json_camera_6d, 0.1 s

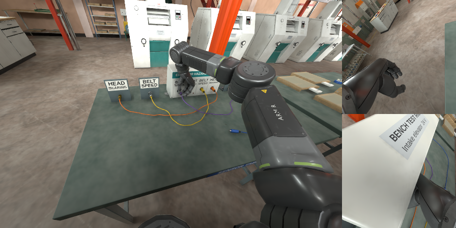R 59 -127 666, -36 72 59, 90 9 43, 6, tips 14 36 123, 21 58 127, 3 56 126, -13 51 123, -28 50 109. L -442 30 238, -4 72 69, 84 40 -37, 26, tips 15 -26 124, 21 -68 125, 4 -67 125, -12 -68 121, -28 -70 109. Base. Head -24 34. Camera 412, 7 -73 -68
{"right": {"position": [0.059, -0.127, 0.666], "rotation": [-0.262, -0.686, 0.679, 0.896, 0.088, 0.435], "gripper": 0.006, "thumb": [0.014, 0.036, 0.123], "index": [0.021, 0.058, 0.127], "middle": [0.003, 0.056, 0.126], "ring": [-0.013, 0.051, 0.123], "little": [-0.028, 0.050, 0.109]}, "left": {"position": [-0.442, 0.030, 0.238], "rotation": [0.542, -0.566, 0.620, 0.839, 0.403, -0.366], "gripper": 0.026, "thumb": [0.015, -0.026, 0.124], "index": [0.021, -0.068, 0.125], "middle": [0.004, -0.067, 0.125], "ring": [-0.012, -0.068, 0.121], "little": [-0.028, -0.070, 0.109]}, "base": [0.000, 0.000, 0.000], "head": [-0.426, 0.601]}

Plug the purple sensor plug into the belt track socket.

{"right": {"position": [0.056, -0.134, 0.671], "rotation": [-0.260, -0.693, 0.673, 0.895, 0.088, 0.437], "gripper": 0.000, "thumb": [0.025, 0.090, 0.081], "index": [0.018, 0.020, 0.104], "middle": [0.006, 0.035, 0.114], "ring": [-0.011, 0.040, 0.117], "little": [-0.028, 0.050, 0.109]}, "left": {"position": [-0.443, 0.030, 0.238], "rotation": [0.542, -0.566, 0.621, 0.839, 0.402, -0.367], "gripper": 0.026, "thumb": [0.015, -0.026, 0.124], "index": [0.021, -0.068, 0.125], "middle": [0.004, -0.068, 0.125], "ring": [-0.012, -0.068, 0.121], "little": [-0.027, -0.070, 0.109]}, "base": [0.000, 0.000, 0.000], "head": [-0.425, 0.601]}
